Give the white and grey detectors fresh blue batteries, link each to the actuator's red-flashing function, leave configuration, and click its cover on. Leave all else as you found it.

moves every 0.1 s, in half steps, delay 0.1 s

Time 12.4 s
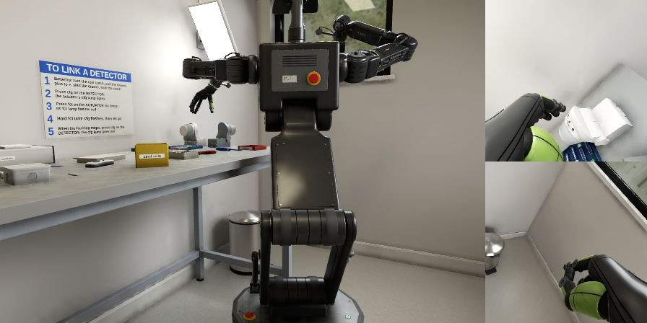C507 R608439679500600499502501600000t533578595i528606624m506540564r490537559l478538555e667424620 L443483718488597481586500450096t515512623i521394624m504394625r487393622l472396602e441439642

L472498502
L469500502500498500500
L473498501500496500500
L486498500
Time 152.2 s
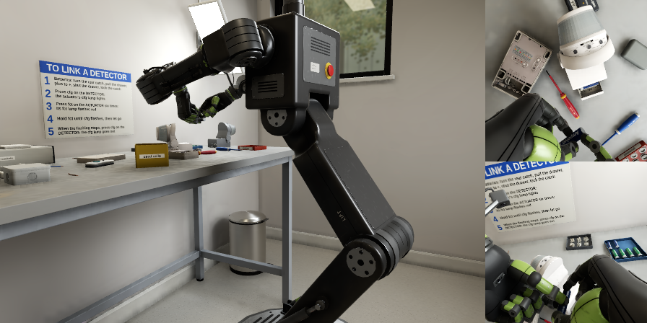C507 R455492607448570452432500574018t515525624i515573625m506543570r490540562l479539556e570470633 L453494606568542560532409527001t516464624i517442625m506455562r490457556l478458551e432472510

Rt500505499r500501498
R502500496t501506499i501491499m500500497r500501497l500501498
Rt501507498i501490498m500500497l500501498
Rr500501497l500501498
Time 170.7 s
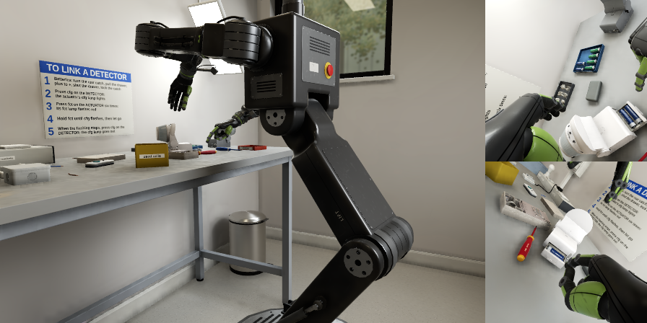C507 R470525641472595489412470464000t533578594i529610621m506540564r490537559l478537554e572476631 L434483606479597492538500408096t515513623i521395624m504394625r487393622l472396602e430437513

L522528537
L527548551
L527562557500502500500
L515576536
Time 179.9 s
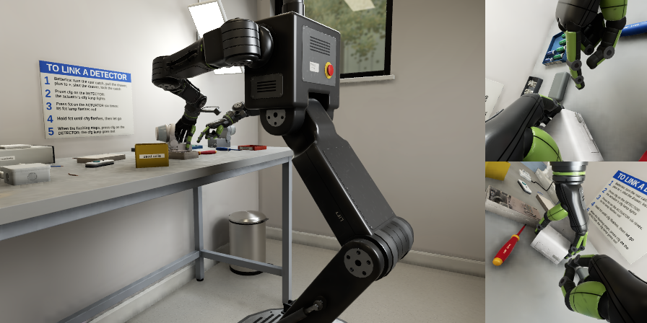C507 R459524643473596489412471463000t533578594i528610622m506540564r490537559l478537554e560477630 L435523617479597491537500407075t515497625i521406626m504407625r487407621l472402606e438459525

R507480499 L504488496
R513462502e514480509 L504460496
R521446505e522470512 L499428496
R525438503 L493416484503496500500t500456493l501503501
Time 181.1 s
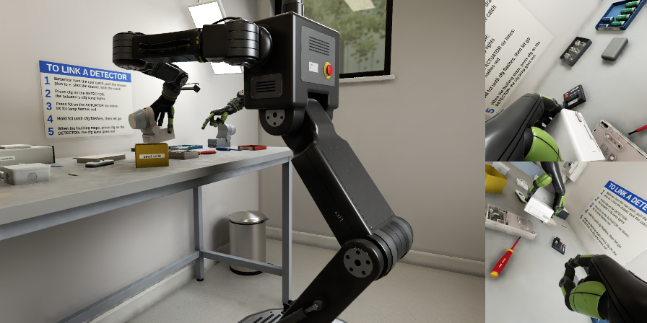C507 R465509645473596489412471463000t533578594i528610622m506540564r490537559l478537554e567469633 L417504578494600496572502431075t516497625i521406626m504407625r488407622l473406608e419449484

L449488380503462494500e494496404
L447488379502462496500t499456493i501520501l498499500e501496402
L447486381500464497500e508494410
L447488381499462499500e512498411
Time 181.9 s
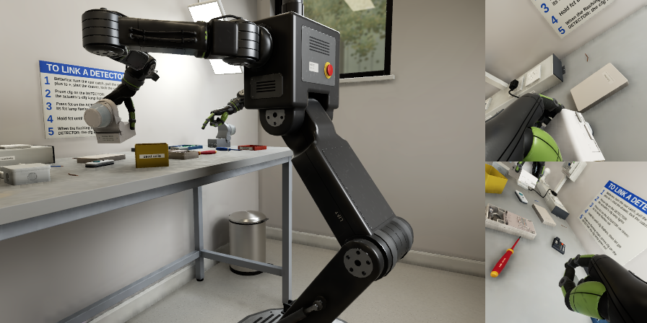C507 R465509645473596489412471463000t533578594i528610622m506540564r490537559l478537554e567469633 L393500527500600498598500481075t515497625i522407626m504407625r488407622l473406607e423448443

L450486384494462500500e527496444
L451486386492464500500
L449486386487464498500m500515500l497499499
L447486387486464497500
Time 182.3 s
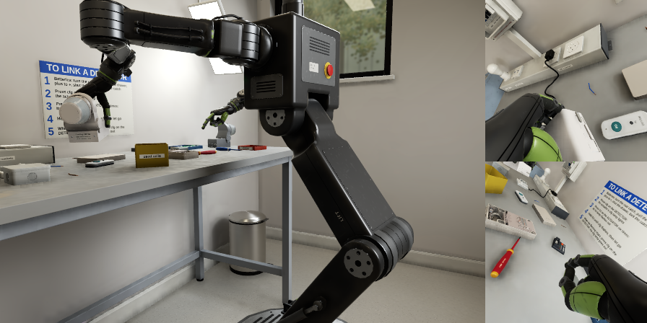C507 R465509645473596489412471463000t533578594i528610622m506540564r490537559l478537554e567469633 L382498504502600495600499506075t515497625i522407626m504407625r488407622l473406607e428447433

L447486387486464497500
L447484387486464497500
L451484389486464497500
L456486396487466498500
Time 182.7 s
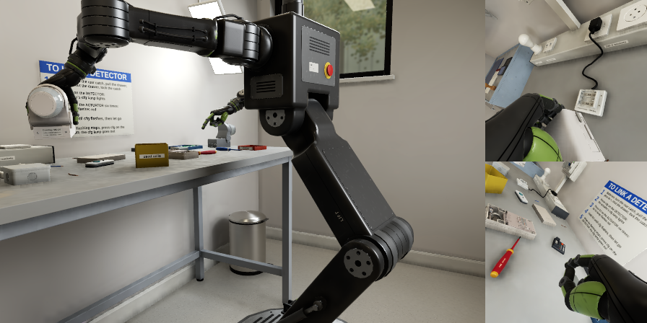C507 R465509645473596489412471463000t533578594i528610622m506540564r490537559l478537554e567469633 L369495476508599486593498537075t515497625i522407626m504407626r488407622l472407608e432448427

L464488419489474500500
L476490446492482500500m501515499l497496499
L489492474
hold
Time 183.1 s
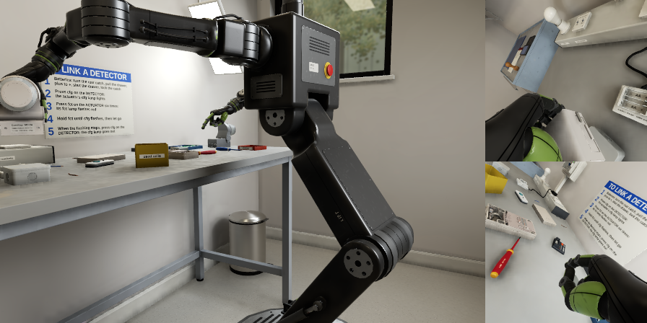C507 R465509644473596489412471463000t533578594i528610622m506540564r490537559l478537554e567469633 L361494460512598482585499553075t515497625i522407626m504407626r488407622l472406608e432448427

Ll497496498
Ll498499500
hold
Lm500514499l499496498
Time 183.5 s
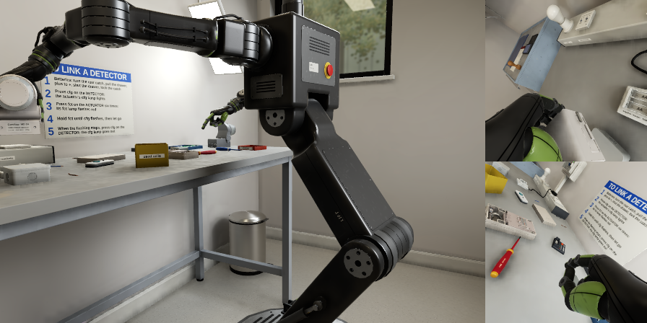C507 R465509645473596489412471463000t533578594i528610622m506540564r490537559l478537554e567469633 L361493459512597481585500553075t515497625i522407626m505407626r488407622l470402606e432448427

R504498502 L504494502
L504494504
Lt499457493i499519501r500507500l502501500e498490507
R504498502 Ll502501500
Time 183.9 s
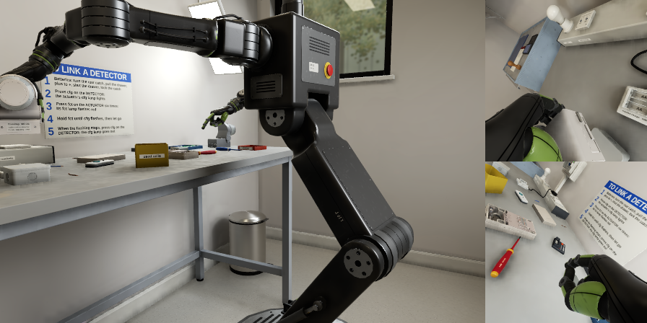C507 R465509645473596489412471463000t533578594i528610622m506540564r490537559l478537554e567469633 L361493460512597481585500553075t515497625i522407626m505407626r488407622l470398604e432448427

hold
Lt500457493l501498499
Ll501509504 B501500498
Ll500503502 B503498493
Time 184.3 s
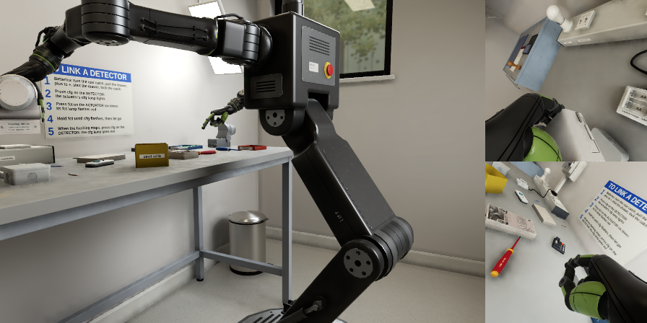C507 R465509645473596489412471463000t533578594i528610622m506540564r490537559l478537554e567469633 L361493460512597481585500553075t515497625i522406626m505407626r488407621l472398604e432447427

Ll500497499 B507496485
L504494504497500500500t501457493l499502501 B512494476
Ll500502501 B516492467
B519490459
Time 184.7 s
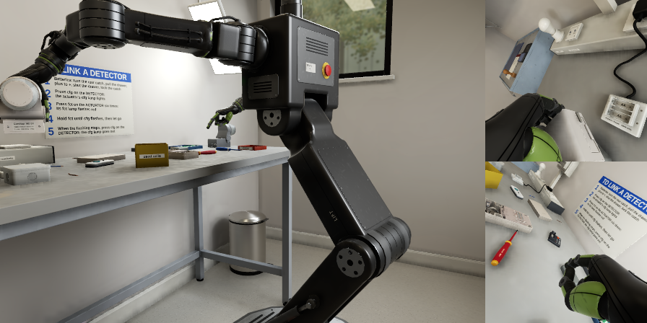C507 R472509653473596491410471468000t533578594i528610622m506540564r490537559l478537554e571469635 L357493474511597480588500548075t515497625i522406626m505407626r488407621l472403606e427447435

Li499520501m500515499r501508501l499500500 B522488452
B525485445
Ll499499500 B528484439
Lr500507500l500498499 B531483434
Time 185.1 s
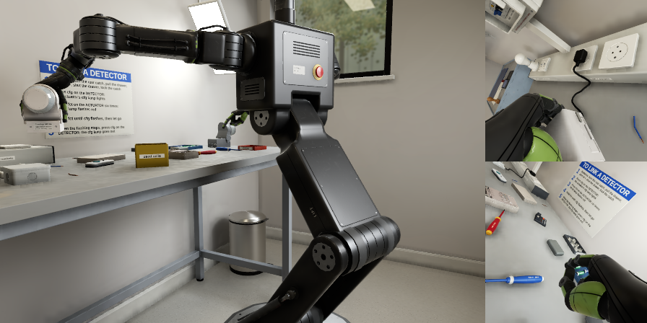C507 R494509676472596496405471485000t533578594i528610622m506540564r490537559l478537554e590469640 L350493520507597478595500532075t515497625i521407626m505407626r488407622l472403606e410447472

B532481430
Lr500506500l500501500 B534480426
Li500519501m500514499l500503501 B535479422
B536478420
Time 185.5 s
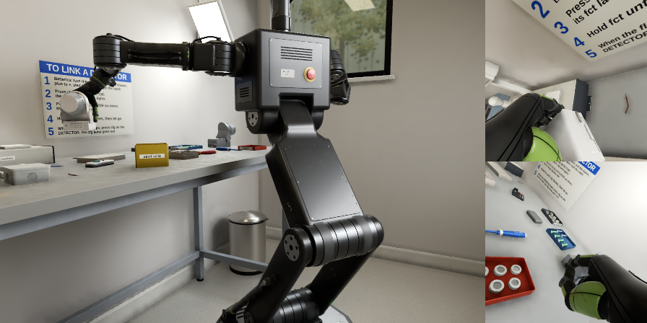C507 R528509698471596502404471507000t533578594i528610622m506540564r490537559l478537554e614469642 L352493580502597477600500509075t515497625i521406626m504407626r488407622l473407608e401447518

Li500520501l499501501 B537478419
Lm500515499r501507500l498497499 B536479420
B536479421
B535479423
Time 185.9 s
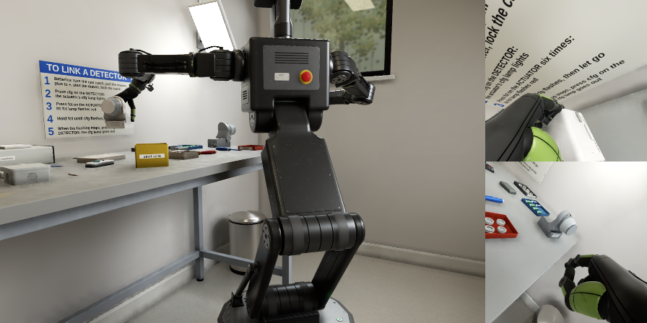C507 R570509713473596509409471530000t533578594i528610622m506540564r490537559l478537554e640469637 L371493642496597477599500485075t515497625i522407626m504407626r488407622l473407608e402447570

B534479425
B533480428
B531482433
B528484438
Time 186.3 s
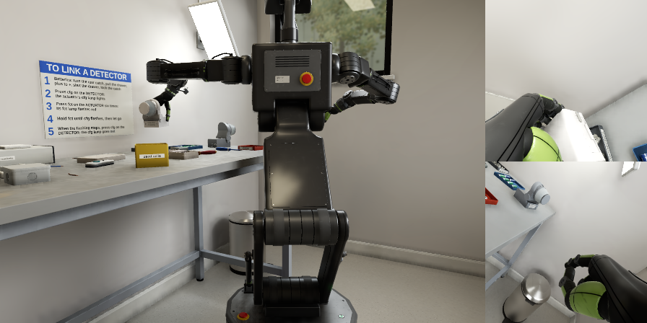C507 R606509718475596514417471547000t533578594i528610622m506540564r490537559l478537554e657469630 L396493687492597478594500465075t515497625i522407626m504407626r488407622l472406607e411447605

B525486445
Lt502456493r500507500 B522488452
B519490459
B516492466
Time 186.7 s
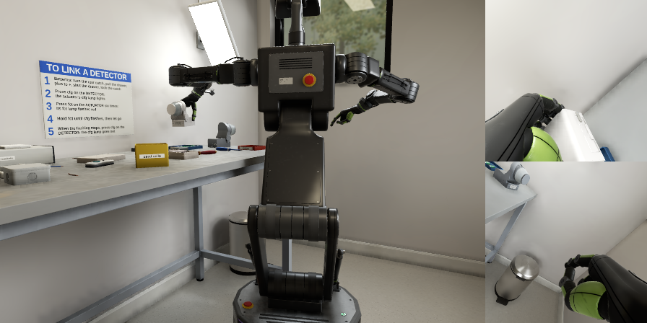C507 R638509715478596519426471561000t533578594i528610622m506540564r490537559l478537554e674469619 L426493722488597480586500449075t516497625i522406626m504407626r488407622l472406607e429447644

B512493474
Ll501500500 B508495482
B504498492
hold
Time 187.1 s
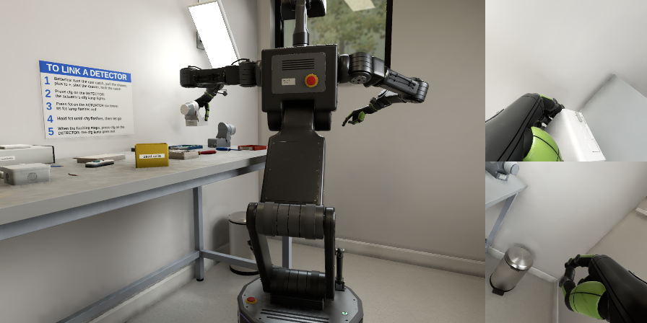C507 R649509713479596520430471566000t533578594i528610622m506540564r490537559l478537554e679469615 L438493733487597481583500444075t516497625i522406626m504407626r488407622l473406607e436447655

Lm500514499r500506500l499502501
hold
hold
hold
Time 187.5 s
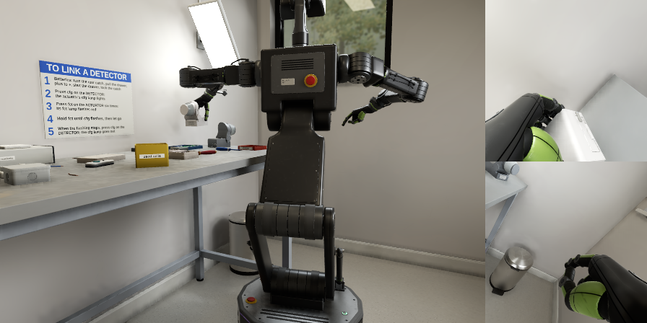C507 R648509713479596520430471565000t533578594i528610622m506540564r490537559l478537554e679469615 L436493732487597481583500445075t516497625i522406626m504407626r488407622l473407608e435447654

hold
hold
hold
L499516496
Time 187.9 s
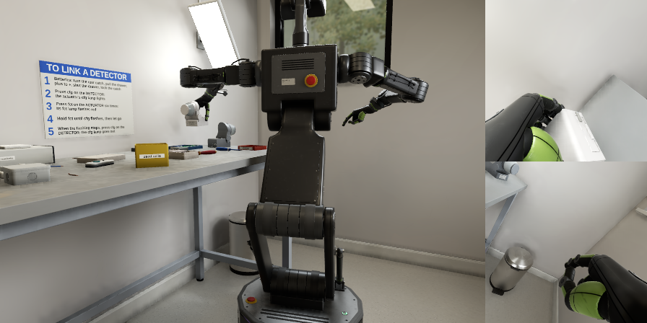C507 R648509713479596520430471565000t533578594i528610622m506540564r490537559l478537554e679469615 L437493732487597481583500444075t516497625i522406626m504407626r488407622l473407608e436447655

L496540498500498500500
L493566498
L492580497500498500500
L492578497t500456492l501501500
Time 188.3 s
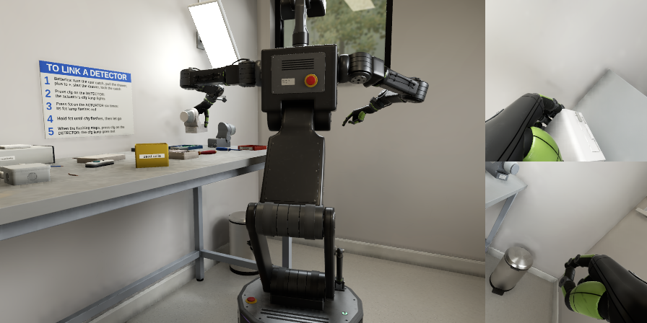C507 R648509713479596520430471565000t533578594i528610622m506540564r490537559l478537554e679469615 L435508732488597481584500446075t516497625i522406626m504407626r488407622l473407608e436450655

L493564498501498501500
L497550497l500499499
L500538497l499500500
L500524497
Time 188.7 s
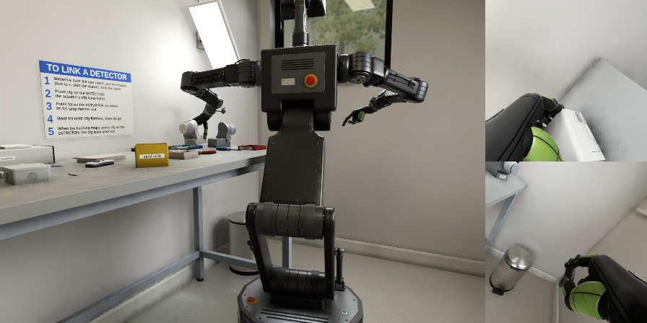C507 R648509713479596520430471565000t533578594i528610622m506540564r490537559l478537554e679469615 L434521732488597481584500446075t516497625i522406626m504407626r488407622l473407608e437453657

L502514496
L503506497l499499500
hold
L500498497
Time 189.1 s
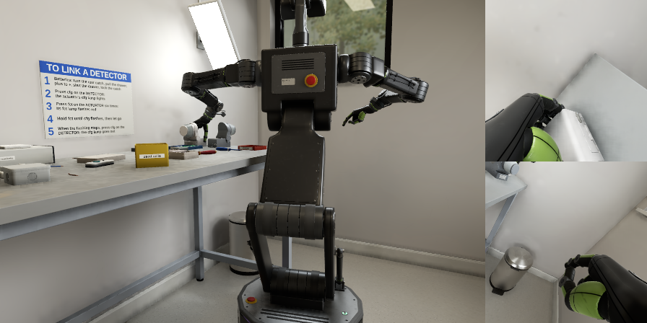C507 R648509713479596520430471565000t533578594i528610622m506540564r490537559l478537554e679469615 L434523733487597481584500446075t514497625i522406626m504407626r488407622l474407608e437453657

hold
L500498497t501467497i500515501m500511499r500505500l499500500
L500496497t500489500i500505501m500504500r500502500
L500492497t500501500i500499500m500499500r500499500l500499500
Lt500503500i500497500m500497500r500497500l500497499
L501490499t500504500m500495500r500495500l500496498
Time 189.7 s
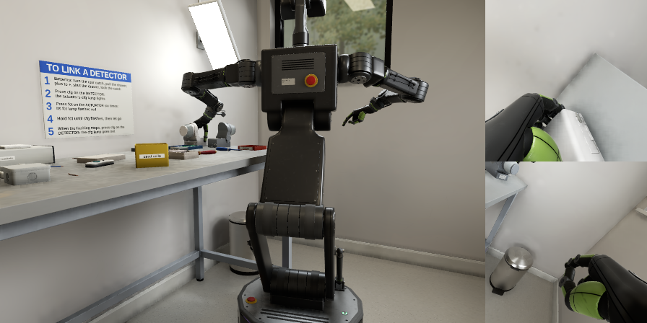C507 R648509713479596520430471565000t533578594i528610622m506540564r490537559l478537554e679469615 L434523732487597480584500446078t514499625i522405626m504406626r488406622l474407608e437453657

L506468503t500513498i500494499m500488500r500489500l499492496
L507444507i500492498r500490500
L510426513m500494499e503480506
L511414514t501502500i499496499l498494497e504478510
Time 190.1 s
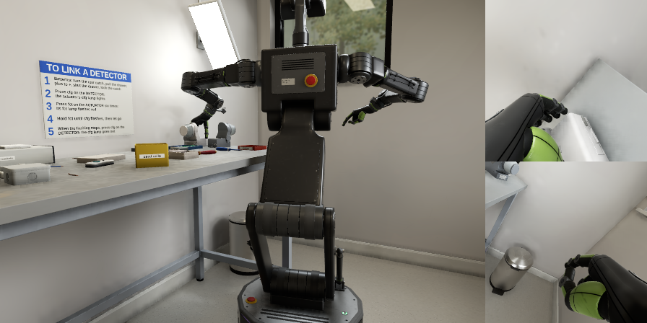C507 R648509713479596520430471565000t533578594i528610622m506540564r490537559l478537554e679469615 L435515734487597481584500446096t514512623i522397625m504394626r488394622l474402605e437451657

L514406514501504499500l498494497e507480507
L515408513500510497500e503484503
L514430503503528494500e489490483
L516458493506546492500e475498460
